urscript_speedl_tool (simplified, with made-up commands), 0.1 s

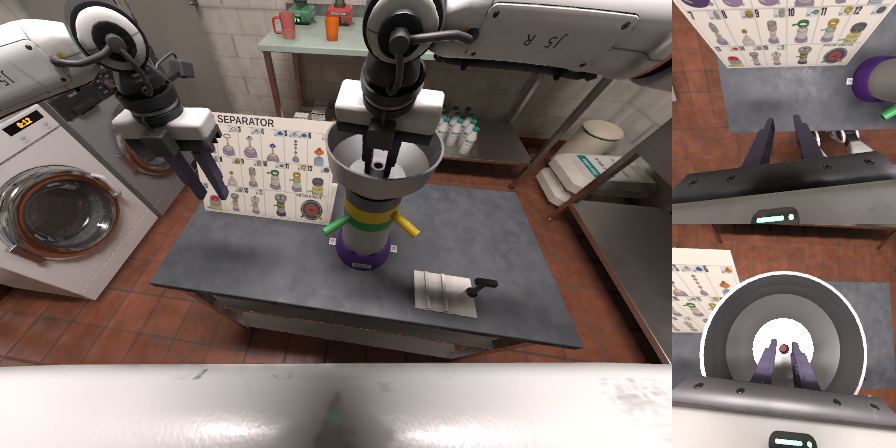R 81 289 340, 10 94 33, 96 0 -28, 25. L -258 340 324, 0 100 1, 100 0 -3, 35. Base. Camera 588, 0 81 58, 100 0 0

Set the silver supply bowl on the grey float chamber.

right: speedl(in_tool([-0.003, -0.001, 0.016, 0.00, 0.00, 0.00]), a=5)
right: rq_move(226)
left: speedl(in_tool([0.000, 0.000, 0.000, 0.00, 0.00, 0.00]), a=5)
left: rq_move(184)
set_base([0.000, 0.000, 0.00])
